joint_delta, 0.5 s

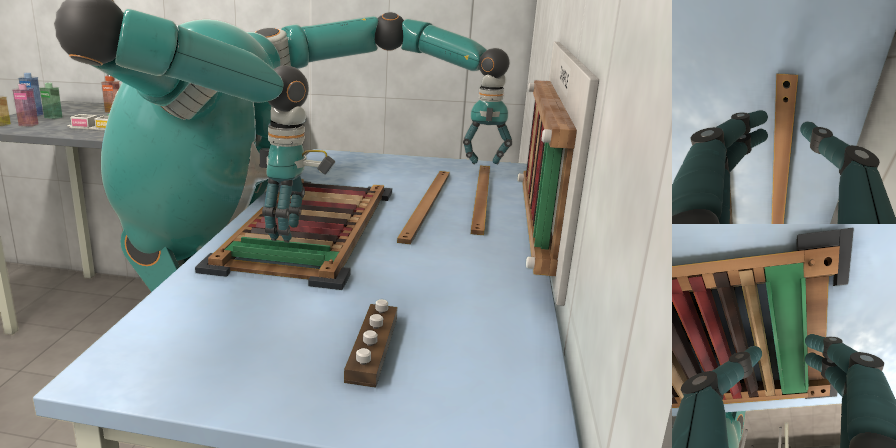R joints 67 116 -55 141 -80 70 -41, 298 -355 66, -1 0 -100, -4 -100 1, 47, tips 0 -33 145, 12 31 147, -12 31 147. L joints 110 59 -98 65 -72 76 26, 620 294 47, 0 0 -100, 100 0 0, 36, tips 0 27 146, 12 -26 147, -12 -26 147. Torso joints 433. Base. Camera 622 -1336 458, -22 91 -35, 97 24 1

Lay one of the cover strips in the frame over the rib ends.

R576253551408465675821499t500500500i500500500m500500500 L499500500500500499500501t500500500i500500500m500500500 B500500500
